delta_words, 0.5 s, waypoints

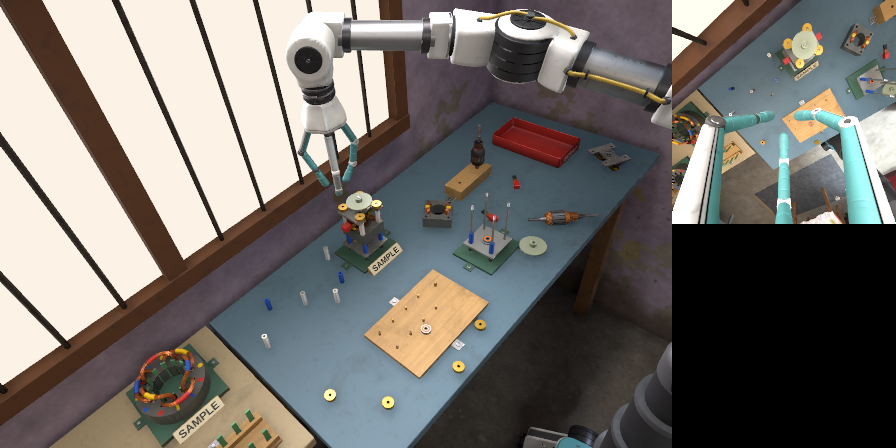R -96 633 803, 0 100 0, 93 0 -36, 34, tips 0 -24 200, 21 12 199, -20 12 199. Base. Camera 1004, -10 68 73, 99 15 0

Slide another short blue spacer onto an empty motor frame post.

R right 1 down 133t500501500i500500501m500500500 B500500500
